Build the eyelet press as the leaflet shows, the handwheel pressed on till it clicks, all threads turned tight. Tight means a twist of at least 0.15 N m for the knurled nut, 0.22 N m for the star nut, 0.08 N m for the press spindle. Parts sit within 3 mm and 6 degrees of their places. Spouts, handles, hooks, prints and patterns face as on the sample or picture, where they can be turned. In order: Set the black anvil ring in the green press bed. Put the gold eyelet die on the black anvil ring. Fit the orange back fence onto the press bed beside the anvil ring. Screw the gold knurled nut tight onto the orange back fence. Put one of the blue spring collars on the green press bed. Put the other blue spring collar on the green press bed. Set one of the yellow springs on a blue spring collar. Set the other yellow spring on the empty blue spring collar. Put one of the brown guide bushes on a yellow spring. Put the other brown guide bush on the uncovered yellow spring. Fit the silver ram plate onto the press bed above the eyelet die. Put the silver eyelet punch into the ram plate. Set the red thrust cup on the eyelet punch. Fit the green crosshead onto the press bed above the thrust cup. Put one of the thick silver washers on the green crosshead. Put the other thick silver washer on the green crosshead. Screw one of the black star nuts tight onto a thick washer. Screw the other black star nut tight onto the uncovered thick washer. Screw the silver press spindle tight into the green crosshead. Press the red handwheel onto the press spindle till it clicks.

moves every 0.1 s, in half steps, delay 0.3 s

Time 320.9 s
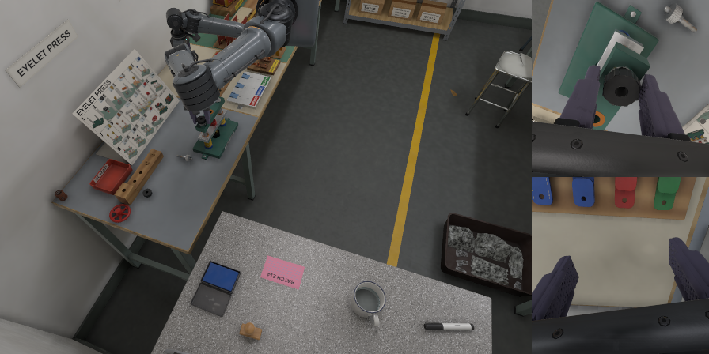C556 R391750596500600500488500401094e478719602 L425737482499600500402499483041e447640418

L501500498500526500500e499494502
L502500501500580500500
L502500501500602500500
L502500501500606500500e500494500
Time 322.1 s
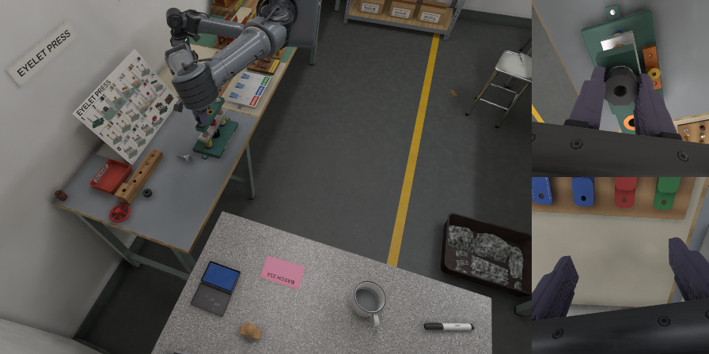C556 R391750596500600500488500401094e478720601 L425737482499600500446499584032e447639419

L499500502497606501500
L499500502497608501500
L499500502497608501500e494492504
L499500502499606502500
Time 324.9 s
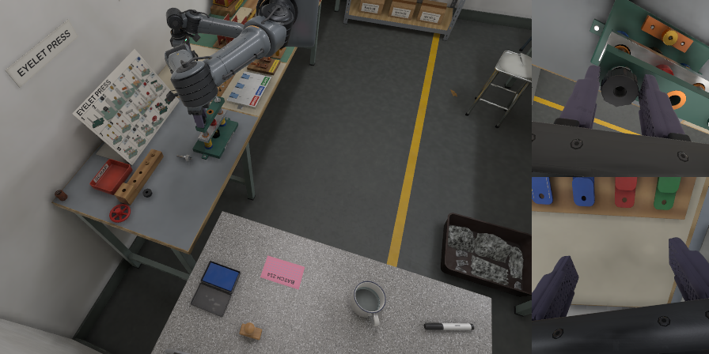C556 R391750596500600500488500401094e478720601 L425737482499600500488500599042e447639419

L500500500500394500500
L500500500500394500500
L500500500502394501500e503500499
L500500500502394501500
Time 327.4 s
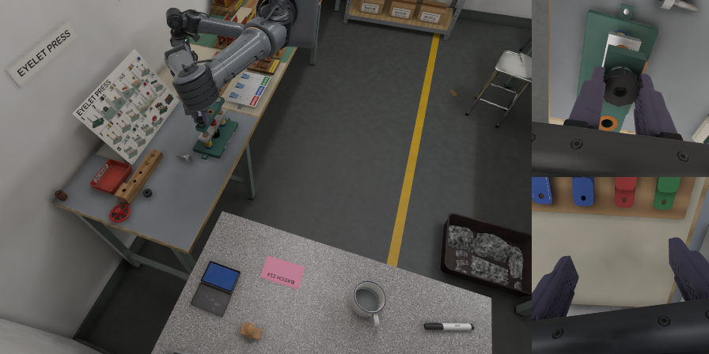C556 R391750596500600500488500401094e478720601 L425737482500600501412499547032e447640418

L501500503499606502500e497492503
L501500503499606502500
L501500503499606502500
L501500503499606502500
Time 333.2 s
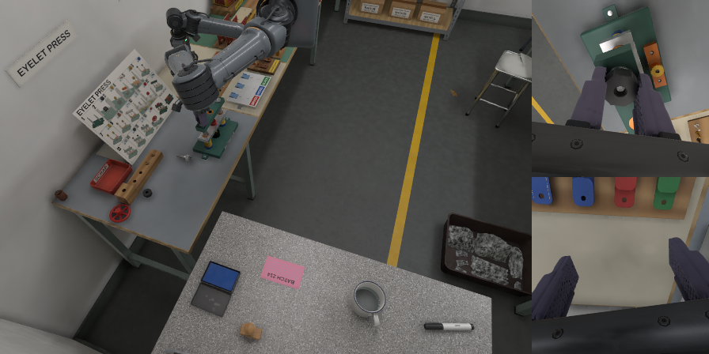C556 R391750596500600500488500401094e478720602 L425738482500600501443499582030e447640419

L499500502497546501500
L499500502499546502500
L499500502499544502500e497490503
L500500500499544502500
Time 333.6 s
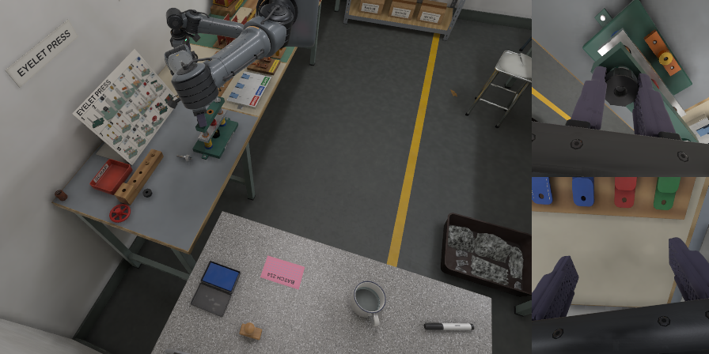C556 R391750596500600500488500401094e478720602 L425738482500600501474499597030e447639419

L499500502499546502500
L499500502499546502500
L499500502499544502500
L499500502499544502500
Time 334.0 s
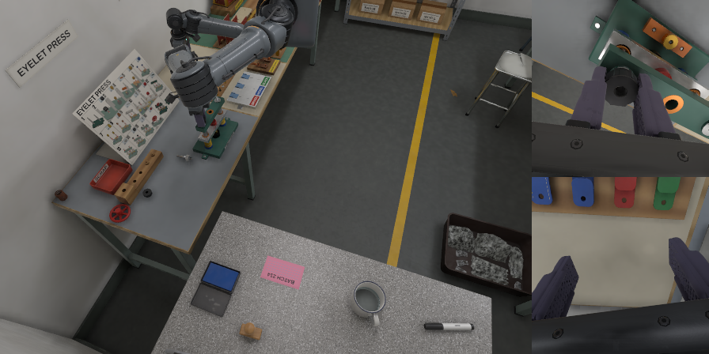C556 R391750596500600500488500401094e478720602 L425738482500600501509499600030e447638419

L499500502499546502500
L499500502499546502500
L499500502499544502500
L499500502499544502500
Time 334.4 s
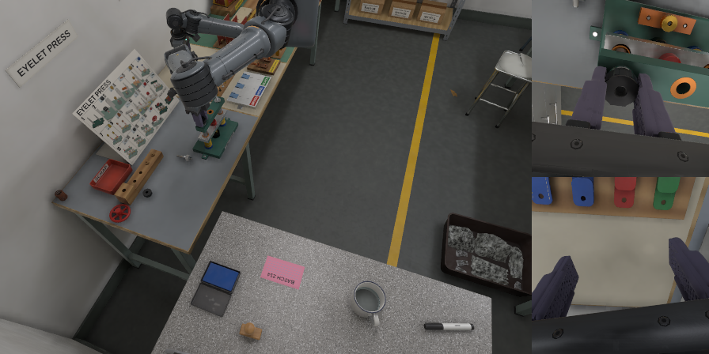C556 R391750596500600500488500401094e478720601 L425738482500600501543499590030e447638419

L499500502499546502500e497494503
L499498502499546502500
L499498502499544502500
L499498502499544502500
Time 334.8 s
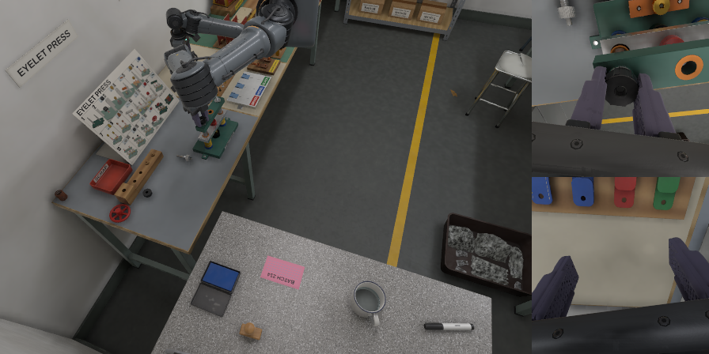C556 R391750596500600500488500401094e478720601 L425738482500600501571499570030e446638419

L499498502499546504500
L501498503499546504500
L501498503499546502500e497492503
L501498503499546502500
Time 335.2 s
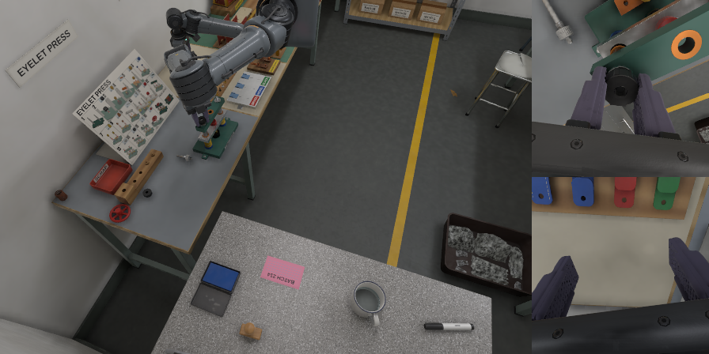C556 R391750596500600500488500401094e478720602 L425738482500600500591500542030e446638419

L501498503499548502500
L501498503501546503500
L500500500500490500500
hold
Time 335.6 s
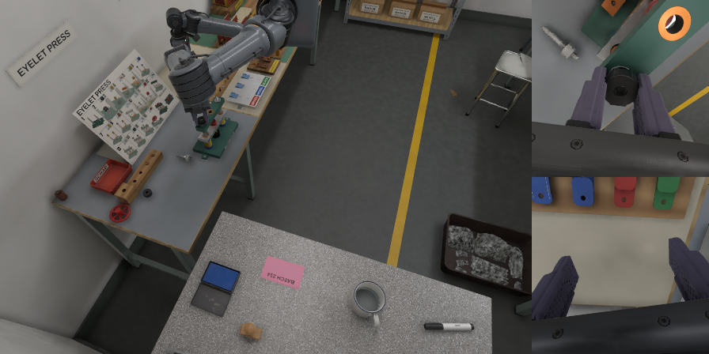C556 R391750596500600500488500401094e478719602 L425738482500600500599500511030e446637420

hold
hold
hold
L500500500500504500500
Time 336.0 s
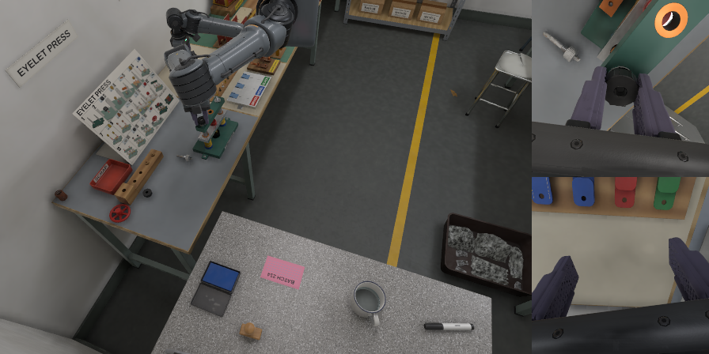C556 R391750596500600500488500401094e478719602 L425738482500600500599500513030e446637420

L500500500500510500500
L500500500500512500500
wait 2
L500500500500506500513
hold
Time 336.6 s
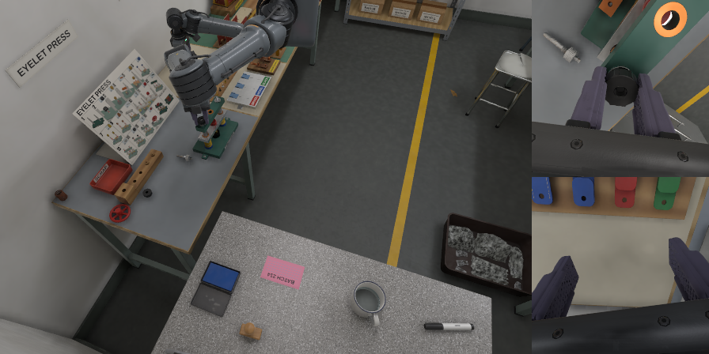C556 R391750596500600500488500401094e478719602 L425738482500600500599500510030e446637420

hold
hold
hold
hold
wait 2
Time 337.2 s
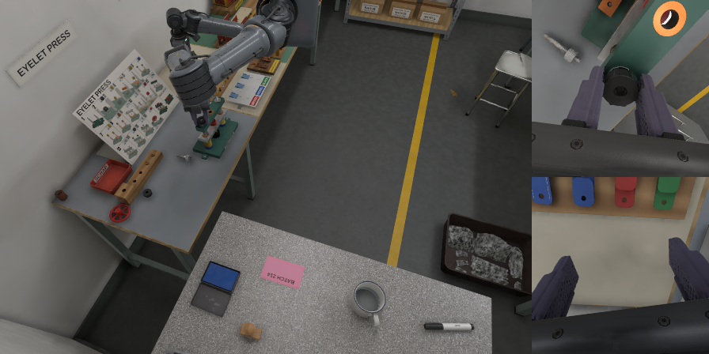C556 R391750596500600500488500401094e478719602 L425738482500600500600500509043e446637420

L500480500
L500460500
L494444493500496500500
L488438487500490500500e523472485
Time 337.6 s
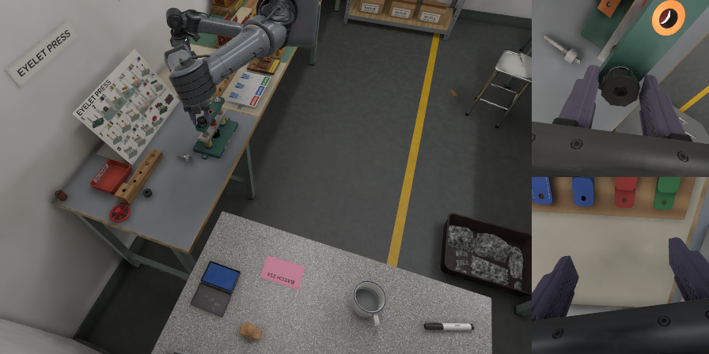C556 R391750596500600500488500401094e478719602 L425737482500600500600500508043e446637419

L477454476500482500500
L466480465500476500508
L457512457500470500500
L453534451498466499500
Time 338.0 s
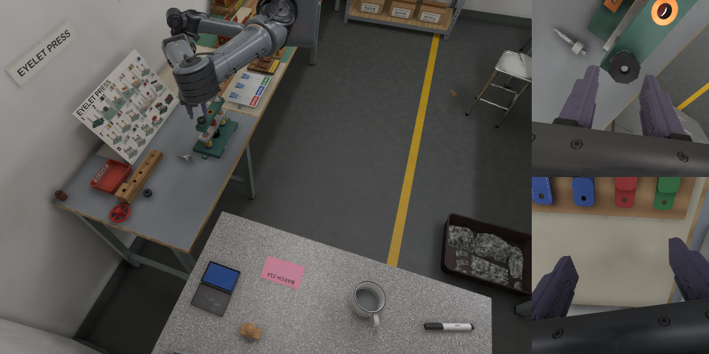C556 R391750596500600500488500401094e478719602 L423725480500600500599500513043e451632416

L452544449498466499500
L450544448500464500500
L450544448500464500500
L450544448499464502500
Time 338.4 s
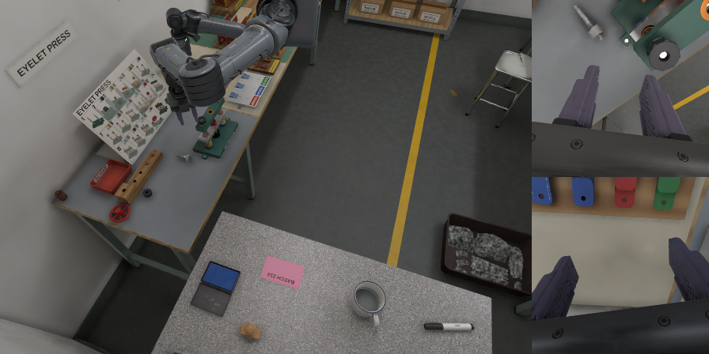C556 R391750596500600500488500401094e478720602 L413729470500600500593500536044e453635415

L451544450499464502500
L452544449499464502500
L450542448499464502500
L450542448500464500500
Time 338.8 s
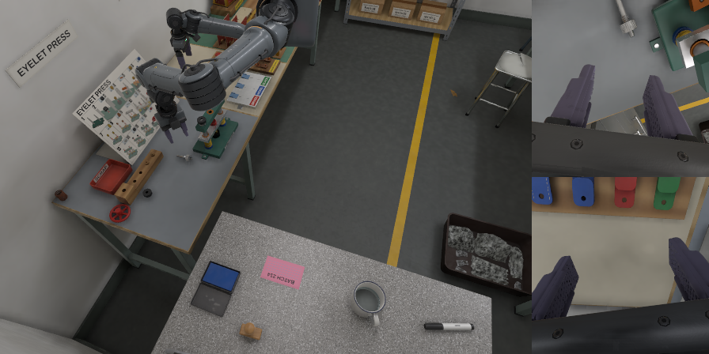C556 R391750596500600500488500401094e478720602 L402739459500600500580500560051e451639416

L449544450500464500500
L449544450499464502500
L451542450499464502500
L452542449500464500500
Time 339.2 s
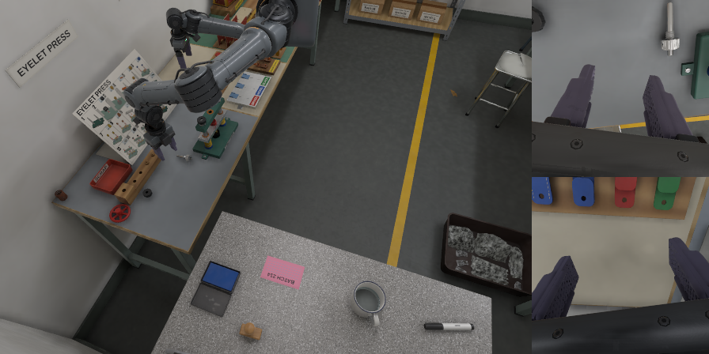C556 R391750596500600500488500401094e478720602 L391749447501600500560499580051e446643419

L450542448500464500500
L449542450499464502500
L456538454499468502500
L463532462499474502500
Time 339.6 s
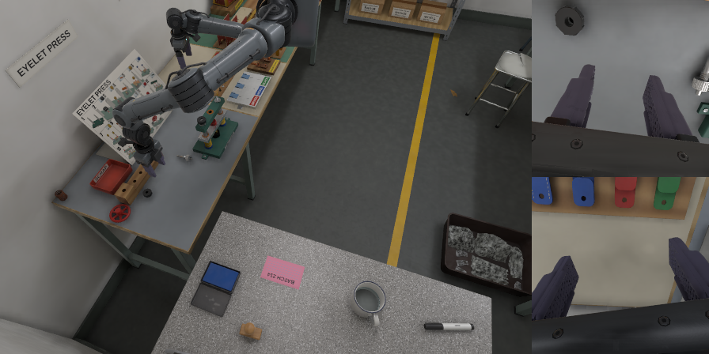C556 R391750596500600500488500401094e478720602 L380758436501600500535499594051e439649425

L472524472499482502500
L481516482499488502500
L491506490
L497502497498498499500
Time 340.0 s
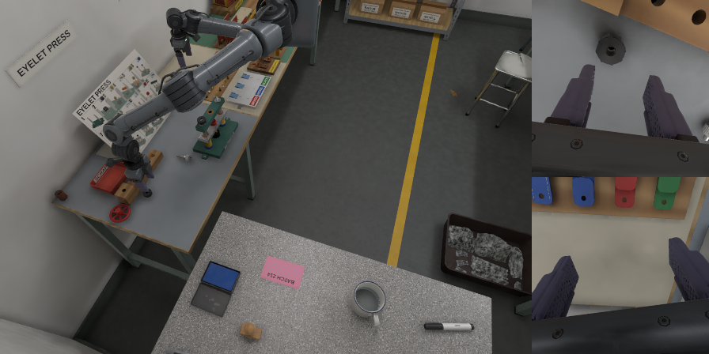C556 R391750596500600500488500401094e478720602 L371766426500600501513499599051e433657434

hold
L500500500500500500500
L501502498
L500512500
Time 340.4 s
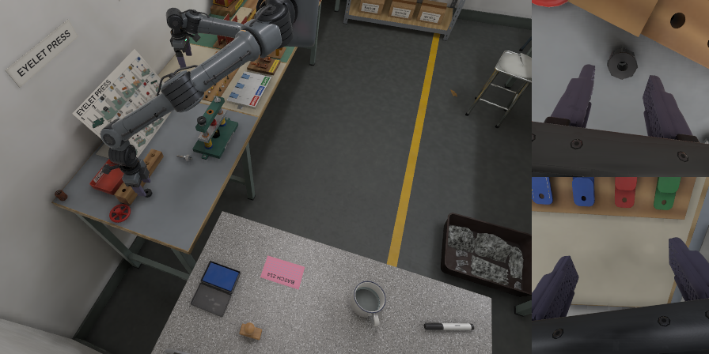C556 R391750596500600500488500401094e478720602 L369768425500600500509500600051e432658436

L497526501
L497540501
L499546504
L502540501
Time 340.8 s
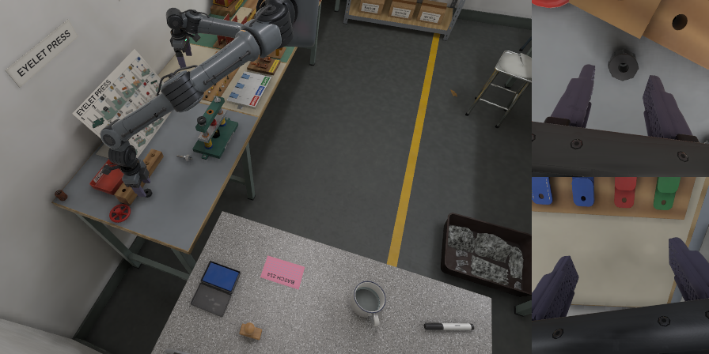C556 R391750596500600500488500401094e478719602 L369770424500600500509500600051e431660438

L500526500
L499512497
L498504499
hold
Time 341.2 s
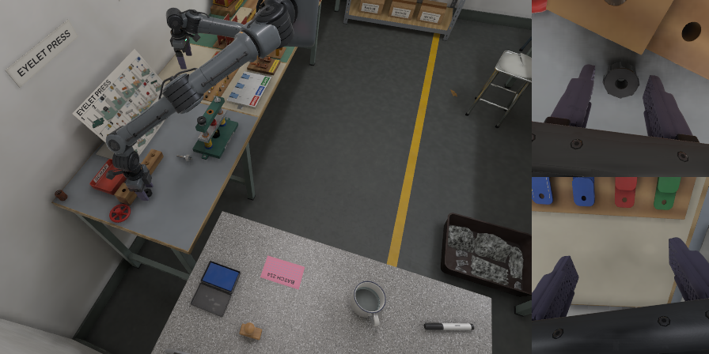C556 R391750596500600500488500401094e478719602 L369778425500600500509500600051e429667443

L500500500500500500473
hold
hold
hold
hold
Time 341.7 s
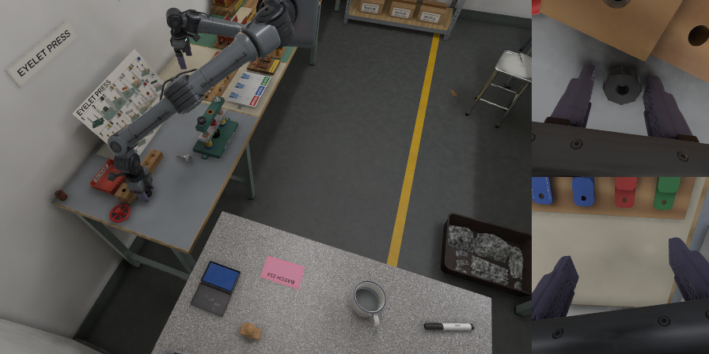C556 R391750596500600500488500401094e478719602 L369779425500600500509500600051e429668444

hold
hold
hold
L500480500
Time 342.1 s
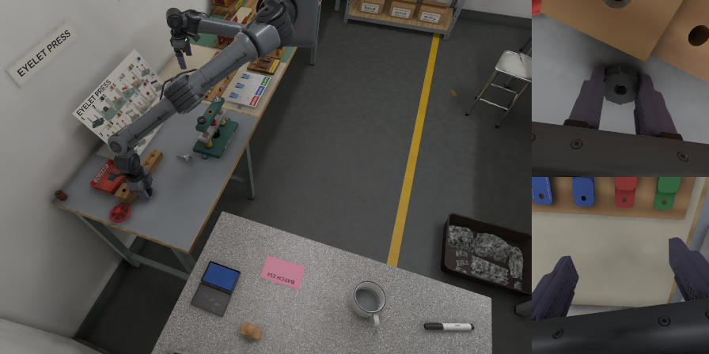C556 R391750596500600500488500401094e478719602 L369779425500600500509500600032e429668444

L502460505500498500500
L514448519500490500500
L530444538500480500500
L544442558501472498500
L552444570501466498500
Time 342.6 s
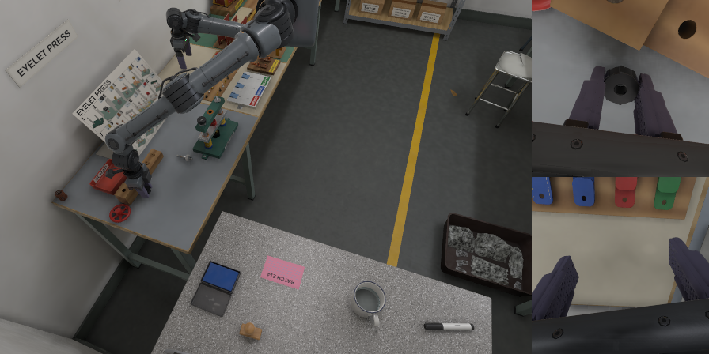C556 R391750596500600500488500401094e478719602 L370772427500600500506500600032e432661437

L554446575500464500500
L557446574502464501500
L557446574503464499500
L557446574501464498500
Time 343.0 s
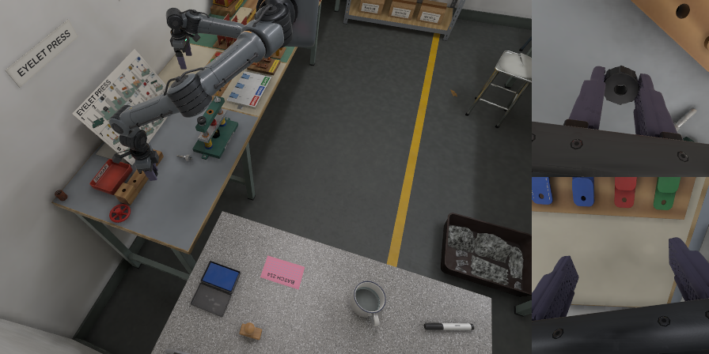C556 R391750596500600500488500401094e478719602 L380759441499600499481501598032e442652424

L556446576501464498500e511480489
L556448576501464498500
L556446576501464498500
L557446574501464496490
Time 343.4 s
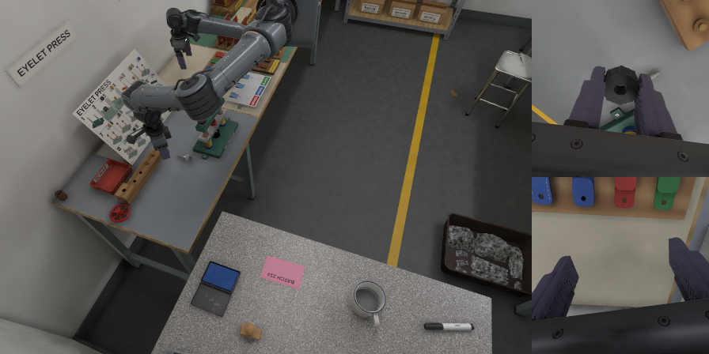C556 R391750596500600500488500401094e478719602 L393747457499600500455500589032e448648418

L557446574501464496500e486470507
L556448576501464498500e479452515
L554456575501464498500e470450527
L556466576501464498500e465448534
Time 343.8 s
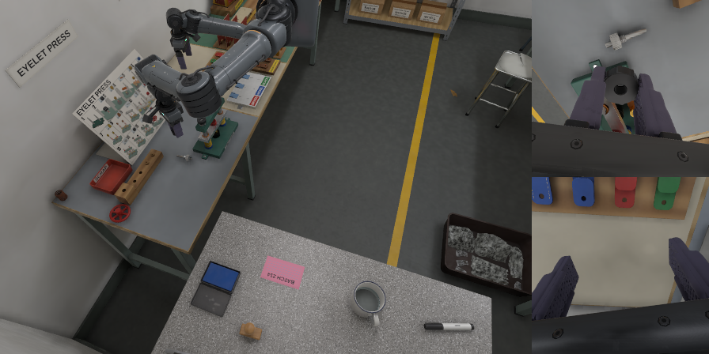C556 R391750596500600500488500401094e478719602 L405735473499600500432500573031e447644418

L557476574501462498500e461462538
L557482574501462498500e456464545
L556488576501464498500e453470554
L557488574501464498500e453482559
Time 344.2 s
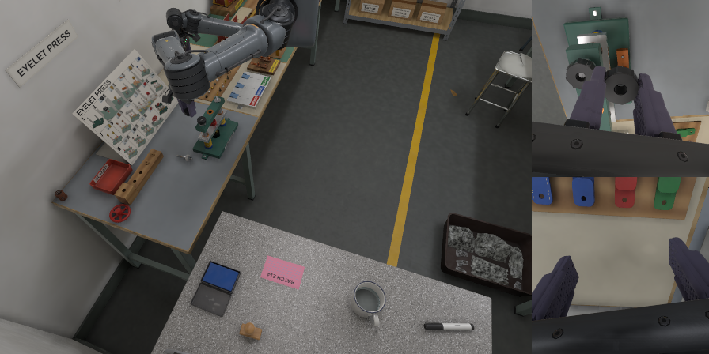C556 R391750596500600500488500401094e478719602 L417727490499600500414499552031e440633425

L556486571501464498500e454488561
L550490569500464500500e453490565
L542512557500470500500e457506565
L532530543501478498500e467520551
